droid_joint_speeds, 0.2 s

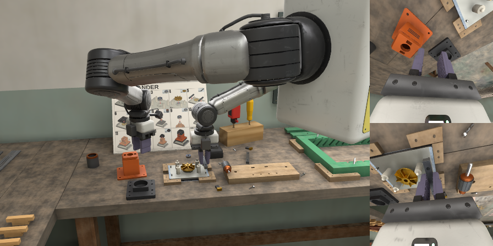R joints 69 8 -104 76 73 -69 102, 503 21 56, 0 0 -100, -48 -88 0, 11. L joints 81 30 -110 73 90 -64 -36, 606 217 119, 0 0 -100, -99 -17 0, 32. Torso joints 485. Base. Camera -354 673 564, 79 -53 -32, -56 -83 -2

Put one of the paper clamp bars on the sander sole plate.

[-0.03, 0.00, -0.01, -0.04, -0.01, 0.02, -0.03, 1.00, 0.00, 0.00, 0.00, 0.00, 0.00, 0.00, 0.00, 0.66, 0.000, 0.000, 0.000, 0.00]
